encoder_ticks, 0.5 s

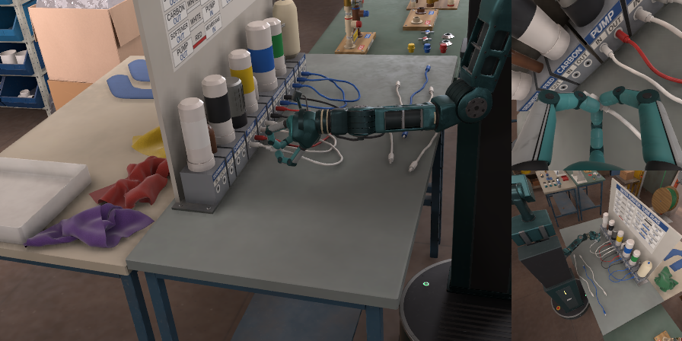R joints 62 10 87 109 22 54, 247 -539 67, -9 -77 -63, -29 62 -73, 6, tips 0 -5 127, 12 7 136, -13 7 136. Torso joints 702. Base. Camera 1592 -19 850, -79 -34 -50, -33 94 -12
2757,2161,3033,3284,2298,2665,6,0,-5,127,12,7,136,-13,7,136,702,0,0,2048

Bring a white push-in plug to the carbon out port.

2739,2256,2877,3212,2417,2641,0,0,-5,130,-1,-1,124,1,-1,124,702,0,0,2048
